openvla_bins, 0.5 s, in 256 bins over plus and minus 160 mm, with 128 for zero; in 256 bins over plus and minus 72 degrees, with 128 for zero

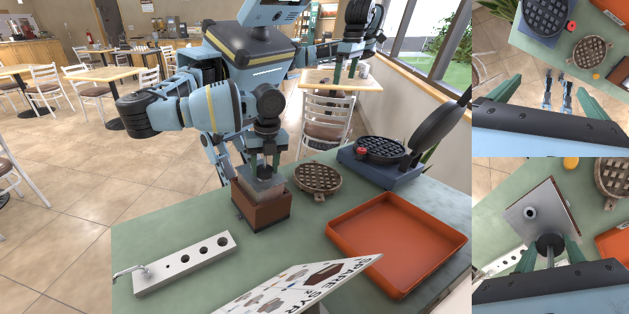R 84 38 625, 3 84 54, 99 -11 11, 51. L 409 -299 804, 4 84 54, -75 38 -54, 110. Base. Camera 555, -3 -84 -54

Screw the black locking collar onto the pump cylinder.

128 128 128 131 212 181 95 128 128 128 128 128 128 255 128 128 128
